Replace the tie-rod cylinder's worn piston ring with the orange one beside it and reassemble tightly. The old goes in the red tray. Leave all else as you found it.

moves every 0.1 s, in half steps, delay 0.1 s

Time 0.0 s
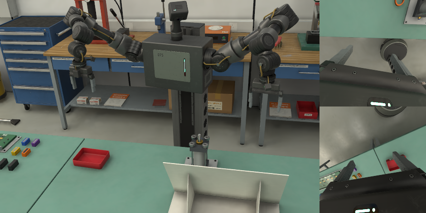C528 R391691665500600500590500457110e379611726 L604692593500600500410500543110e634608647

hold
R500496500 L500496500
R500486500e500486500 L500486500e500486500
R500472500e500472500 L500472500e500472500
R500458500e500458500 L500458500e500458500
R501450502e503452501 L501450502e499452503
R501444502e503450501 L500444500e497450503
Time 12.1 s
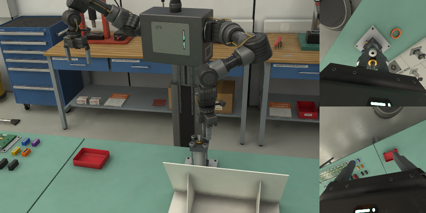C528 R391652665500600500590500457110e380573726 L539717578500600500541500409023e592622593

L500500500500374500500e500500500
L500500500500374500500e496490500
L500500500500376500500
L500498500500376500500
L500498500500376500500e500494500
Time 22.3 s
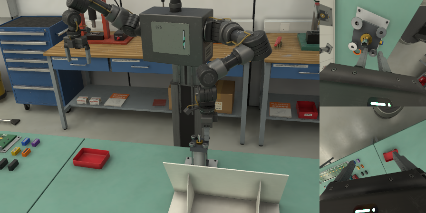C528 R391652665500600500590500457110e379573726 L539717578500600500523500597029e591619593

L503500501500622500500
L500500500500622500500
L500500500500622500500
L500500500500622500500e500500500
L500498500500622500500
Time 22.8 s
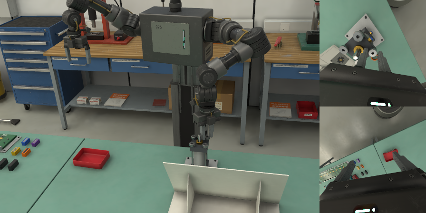C528 R391652665500600500590500457110e379573726 L539717578500600500595500531029e589616593

L500500500500622500500
L500500500500624500500e502504499
L500500500500622500500
L500500500500622500500
L500500500500622500500e504502500
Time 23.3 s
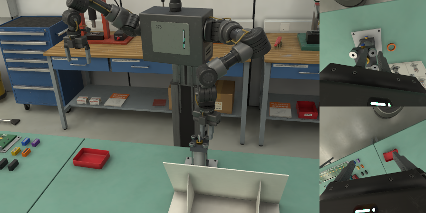C528 R391652665500600500590500457110e379573726 L539717578500600500576500435029e590616593

L501500502500622500500
L501500502500622500500
L500500500500622500500e500500500
L500500500502624499500
L502500499502598499500
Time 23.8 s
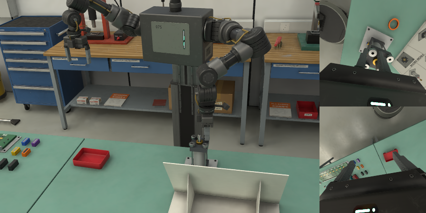C528 R391652665500600500590500457110e379573726 L539717578500600500484500401029e590616593

L500500500500556500500
hold
hold
L502500499500498500471
hold
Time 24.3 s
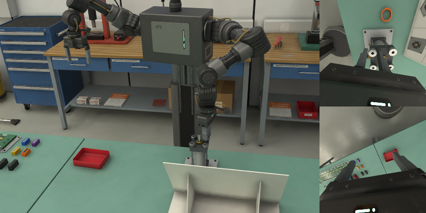C528 R391652665500600500590500457110e379573726 L539717578500600500451500413029e589616593

L500500500
hold
L500500500500476500500
L500500500500432500500
L500500500500396500500
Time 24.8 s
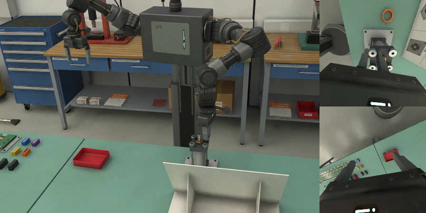C528 R391652665500600500590500457110e379573726 L539717578500600500460500408023e590616593

L500500500500380500500
L500500500500378500500e506512499
L500500500500376500500
L500500500500376500500
L500500500500378500500
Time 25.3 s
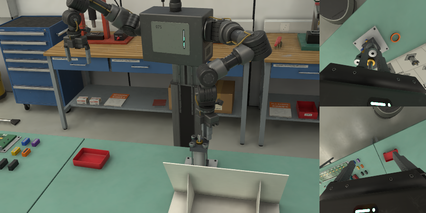C528 R391652665500600500590500457110e379573726 L539717578500600500555500417023e591619593

L500500500500378500500
L500500500500378500500e504510500
L500500500500376500500
L500500500500376500500
L500500500500376500500e500496500
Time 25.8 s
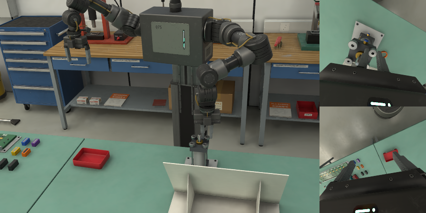C528 R391652665500600500590500457110e379573726 L539717578500600500600500494023e593623593

L500500500500378500500
L500500500499378498500
L500500500499378498500e502502499
L500500500500378500500e500490500
L500500500500378500500
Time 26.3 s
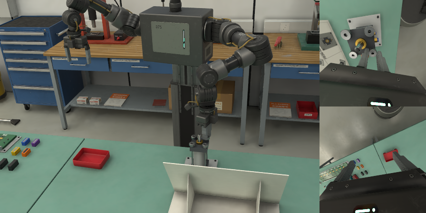C528 R391652665500600500590500457110e379573726 L539717578500600500548500588023e593624593

L500500500500378500500
L500500500500378500500e500498500
L500500500500376500500
L500500500500376500500e500496500
L500500500500378500500
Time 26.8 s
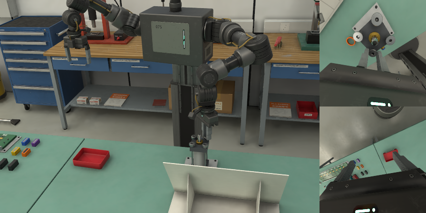C528 R391652665500600500590500457110e379573726 L539717578500600500450500587023e593623593

L500500500500378500500
L500500500500402500500
L500500500500444500500
hold
hold
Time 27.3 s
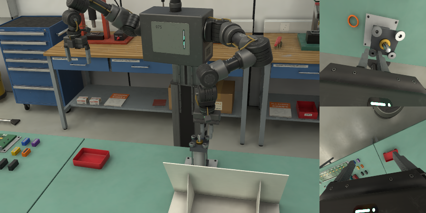C528 R391652665500600500590500457110e379573726 L539717578500600500404500529023e594626593

hold
L500500500500500500510
L500500500500500500506
hold
hold
L500500500500526500500e496488500
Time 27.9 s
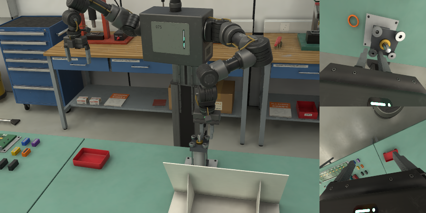C528 R391652665500600500590500457110e379573726 L539717578500600500404500529029e594626593

L500500500500568500500
L500498500500604500500
L501500502500620500500
L500500500500624500500
L500500500500624500500e496482500
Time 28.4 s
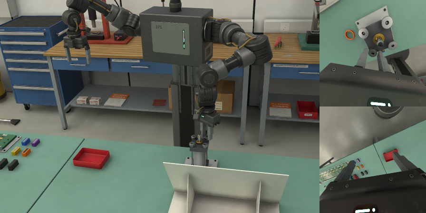C528 R391652665500600500590500457110e379573726 L539717578500600500444500583029e593624593

L500500500500622500500
L500498500500622500500
L500498500500622500500e494482501
L500500500500622500500
L500500500500622500500
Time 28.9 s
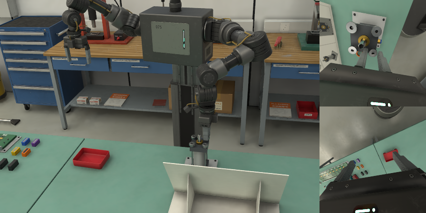C528 R391652665500600500590500457110e379573726 L539717578500600500542500591029e591620593

L500500500500624500500e494482501
L503500501500622500500
L500500500500622500500
L500500500500622500500e500500500
L500500500500622500500
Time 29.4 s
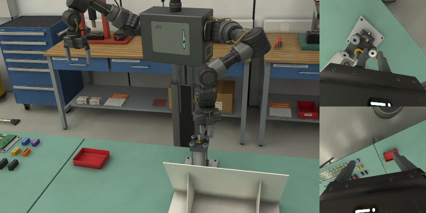C528 R391652665500600500590500457110e379573726 L539717578500600500599500511029e590616593

L500500500500622500500
L500500500500624500500e504500500
L500498500501624502500
L500500500500622500500
L500500500500622500500e500500500
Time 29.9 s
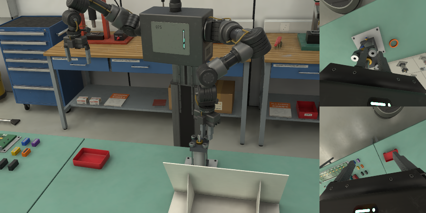C528 R391652665500600500590500457110e379573726 L539717578500600500561500421029e590616593

L500500500500624500500
L500500500500622500500
L500500500500622500500e500498500
L501500502500622500500e504504500
L501500502500622500500
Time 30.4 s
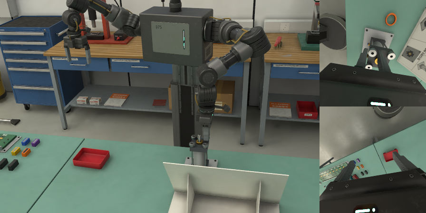C528 R391652665500600500590500457110e379573726 L539717578500600500464500407029e589615593

L500500500500598500500
L500498500500554500500
hold
hold
L500500500500500500471
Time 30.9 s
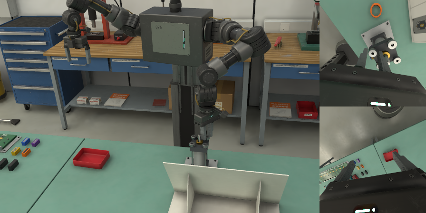C528 R391652665500600500590500457110e379573726 L539717578500600500421500439029e589615593

hold
hold
hold
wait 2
L500500500500476500500
L500500500500432500500
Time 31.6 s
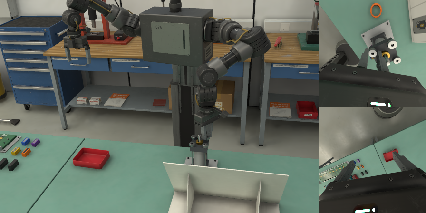C528 R391652665500600500590500457110e379573726 L539717578500600500421500439023e589615593

L500500500500396500500
L500500500500380500500
L500500500500378500500
L500500500500378500500e506514499
L500500500500378500500
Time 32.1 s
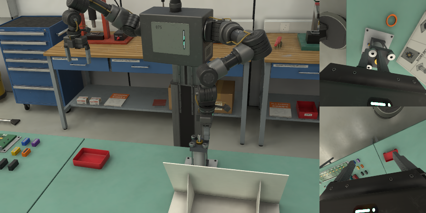C528 R391652665500600500590500457110e379573726 L539717578500600500487500401023e591619593

L500500500500376500500
L500500500500376500500
L499500498500378500500e506512499
L499500498500378500500
L499500498500378500500
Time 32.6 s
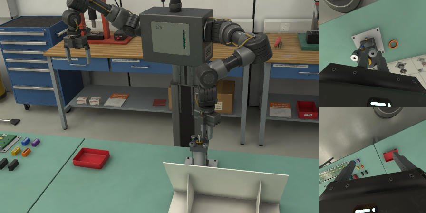C528 R391652665500600500590500457110e379573726 L539717578500600500571500430023e592623593

L499500498498376501500e498498501
L499500498498376501500
L499500498500378500500e500496500
L499500498500378500500
L499500498500378500500e496492500
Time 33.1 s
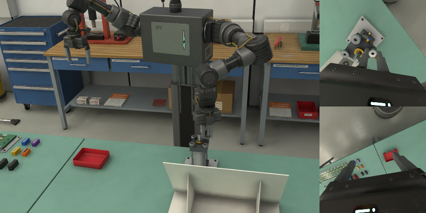C528 R391652665500600500590500457110e380573726 L539717578500600500594500534023e593624593

L502500499500378500500
L502500499500378500500
L502500499500376500500e498504501
L502500499500376500500e496490500
L502500499500378500500
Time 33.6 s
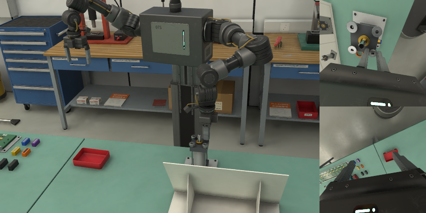C528 R390652665500600500590500457110e379573726 L539716578500600500519500598023e593624593

L500500500500378500500
L500500500500378500500e500498500
L500500500500378500500e496488500
L500500500500378500500
L500500500500400500500
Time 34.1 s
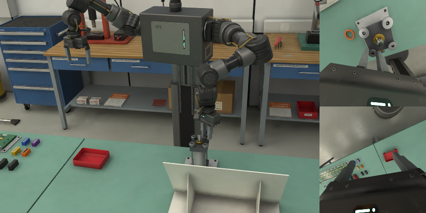C528 R391652665500600500590500457110e379573726 L539716578500600500427500568023e593623593

L500500500500444500500
hold
hold
hold
L500500500500500500510
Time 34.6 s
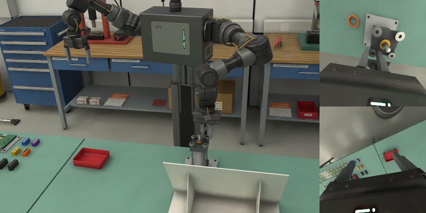C528 R391652665500600500590500457110e379573726 L539716578500600500404500529023e593624593

L500500500500500500506
hold
hold
L500500500500508500500
L501500502500546500500
L501500502500588500500e494486501
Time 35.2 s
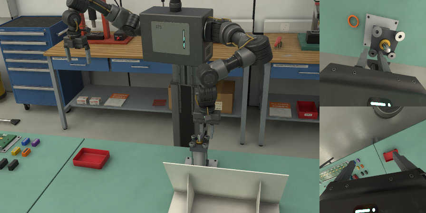C528 R391652665500600500590500457110e379573726 L539716578500600500405500530029e593624593

L500500500500616500500
L499498498500622500500
L500498500500622500500e494482501
L500500500500622500500
L500500500500622500500
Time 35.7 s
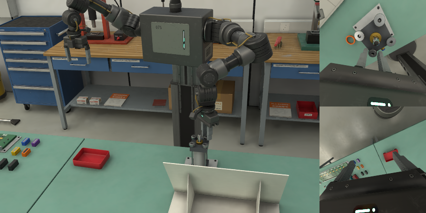C528 R391652665500600500590500457110e380573726 L539716578500600500462500593029e592621593

L500500500500622500500
L500500500500624500500e489480500
L501500502500624500500
L500500500500622500500
L501500502500622500500
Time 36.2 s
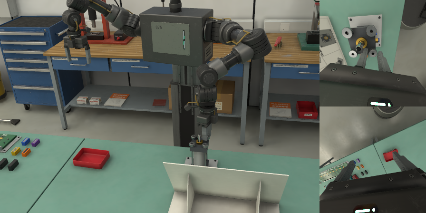C528 R391652665500600500590500457110e379573726 L539717578500600500560500580029e590617593

L500500500500622500500e500498500
L500498500500622500500
L502500499500622500500
L500500500498622501500e500502500
L501500502500622500500
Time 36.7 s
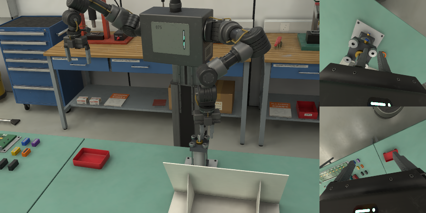C528 R391652665500600500590500457110e379573726 L539717578500600500600500501029e589615593

L501500502500622500500
L499500498500624500500e502506499
L500500500500622500500
L500500500500622500500
L500500500500622500500e504500500
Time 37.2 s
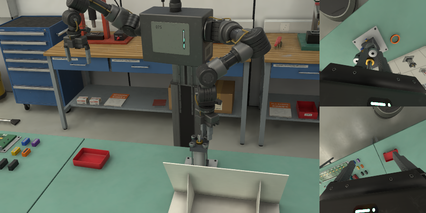C528 R391652665500600500590500457110e379573726 L539717578500600500544500410029e590616593

L500500500500622500500
L500500500500622500500
L500500500500624500500e500500500
L500500500500616500500
L503500501500578500500
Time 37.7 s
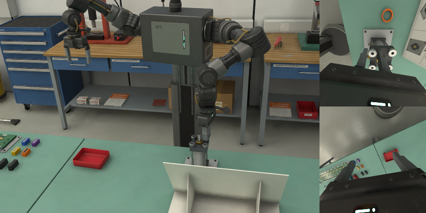C528 R391652665500600500590500457110e379573726 L539717578500600500455500411029e589616593

L500500500500534500500
hold
L500500500500500500471
hold
hold
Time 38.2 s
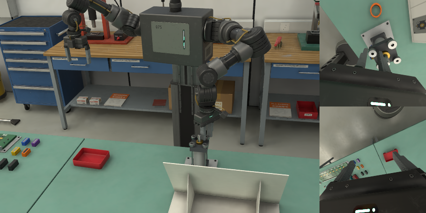C528 R391652665500600500590500457110e379573726 L539717578500600500421500439026e589616593

hold
L500498500500492500500
L500498500500454500500
L500498500500412500500
L500498500500384500500
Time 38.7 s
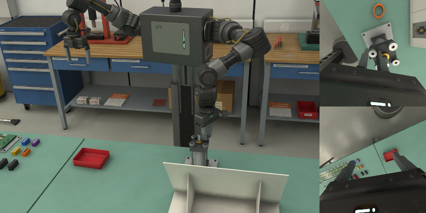C528 R391652665500600500590500457110e379573726 L539717578500600500433500426023e590616593

L500498500500378500500
L500498500500376500500
L500498500500378500500
L500498500500378500500
L500498500500376500500e504512500
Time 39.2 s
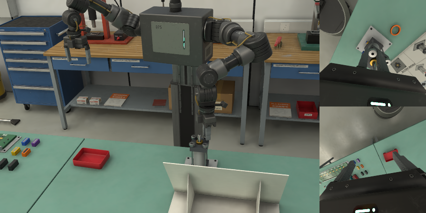C528 R391652665500600500590500457110e379573726 L539717578500600500528500404023e592621593

L500498500500378500500
L500498500500376500500
L500498500500378500500e500500500
L500498500500376500500e500492500
L500498500500378500500
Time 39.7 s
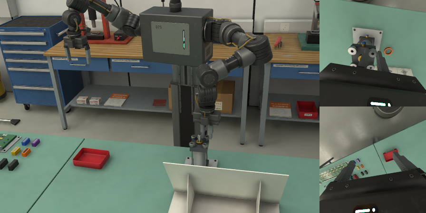C528 R391652665500600500590500457110e379573726 L539717578500600500597500474023e593624593

L500498500500378500500
L500498500500378500500e500494500
L500498500500378500500
L500498500499378498500e497494499
L500498500500378500500
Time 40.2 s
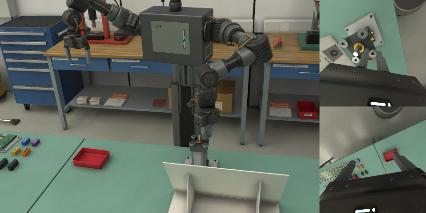C528 R391652665500600500590500457110e379573726 L539717578500600500573500569023e593623593

L500498500500376500500e498492501
L500498500500378500500
L500498500499378498500
L500498500500378500500e500498500
L500498500500378500500e496488500
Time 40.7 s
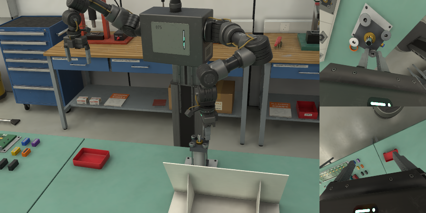C528 R391652665500600500590500457110e379573726 L539717578500600500478500598023e593624593

L500496500500378500500
L500494500500378500500
L502496499500386500500e503506501
L500498500500424500500
L500498500500466500500
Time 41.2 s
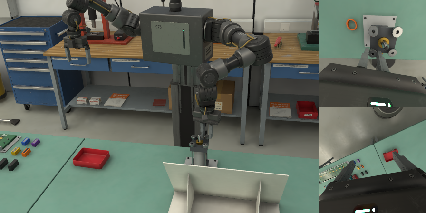C528 R391652665500600500590500457110e379573726 L539716578500600500407500536023e593624593

hold
hold
L501500502500500500500
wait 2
L500484500500504500500e498482501
L502470499500516500500e499466503
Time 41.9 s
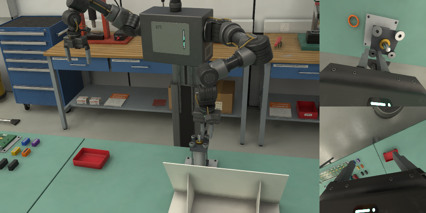C528 R391652665500600500590500457110e379573726 L539716578500600500404500529023e593624593

L506460498500548500500e502454506
L515470500500582500500
L527494497500602500500
L540524496500608500500
L545550494500608500500
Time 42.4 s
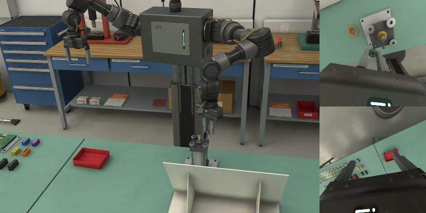C528 R390652666500600500590500457110e379573726 L543710578500600500434500575023e595617594

L545560494500608500500
L542564495500608500500
L540564496500608500500
L540564496500608500500
Re499500498 L540564496498608501500e524542505
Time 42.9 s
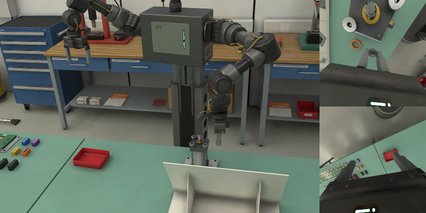C528 R391652665500600500590500457110e379573726 L552724577500600501510499600023e601624595

L540564496498610501500e522542506
Re500500500 L540564496498608501500e523546508
L537566495500608500500e517544508
L532568497500608500500e509546505
L523568497498610501500e502544504
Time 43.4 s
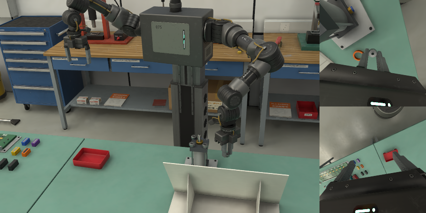C528 R391652665500600500590500457110e379573726 L562741575500600501589500546023e606634597

L517566499498604501500e494538501
L508548499498584501500e497532503
L504532500500558500500e500528504
L500514500500530500500
L500510500
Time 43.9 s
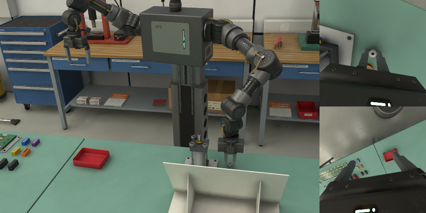C528 R391652665500600500590500457110e379573726 L565754575500600500598500479023e605643597

hold
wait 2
L500500500500500500510
L500500500500500500506
hold
hold
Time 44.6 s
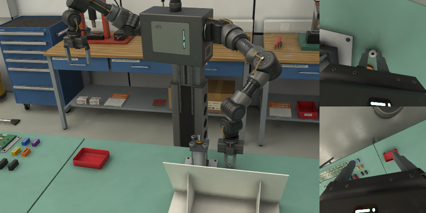C528 R391652665500600500590500457110e379573726 L565754575500600500597500477023e605644597

hold
hold
L501490502500520500500
L500474500500552500500
L496448500500578500500
L490420498500588500500e519450503
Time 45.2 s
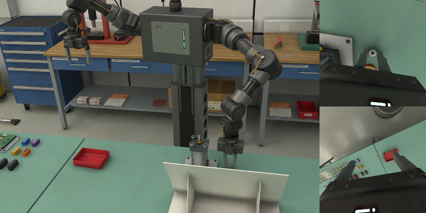C528 R391652665500600500590500457110e379573726 L565753575500600500593500463029e605642597

L477400497500590500500
L462390492500590500500
L444394491500590500500
L430400489502592499500
L418410487502592499500
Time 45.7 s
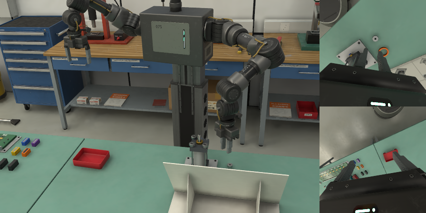C528 R391652665500600500590500457110e379573726 L559730574500600499543499409029e605628596

L410414484502590499500
L409422485500590500500e421438488
L404424484500590500500
L407436485500592500500
L414452487502590499500
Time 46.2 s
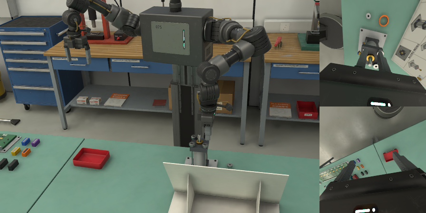C528 R391652665500600500590500457110e379573726 L538710570500600500468500405029e588613593

L432484488500590500500
L452516490500590500500
L474544496500572500500
L490558498500542500500
L498556501
